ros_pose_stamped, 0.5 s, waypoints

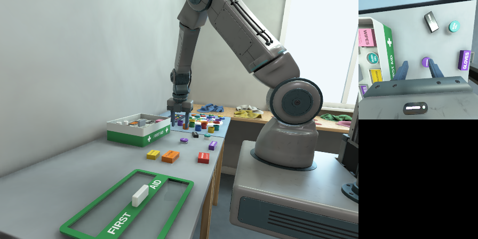R 459 -271 881, 2 -20 -98, -100 -5 -1, 54. Base. Camera 155 599 1097, 33 -92 -20, -94 -35 6
pose: {position: {x: 0.4591, y: -0.2709, z: 0.8814}, orientation: {x: 0.719, y: -0.688, z: 0.076, w: 0.067}}
gripper: {position: 0.0541}
base: {forward: 0.0000, left: 0.0000, turn_left: 0.000}

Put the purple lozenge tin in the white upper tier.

pose: {position: {x: 0.4291, y: -0.2547, z: 0.8448}, orientation: {x: 0.720, y: -0.683, z: 0.088, w: 0.082}}
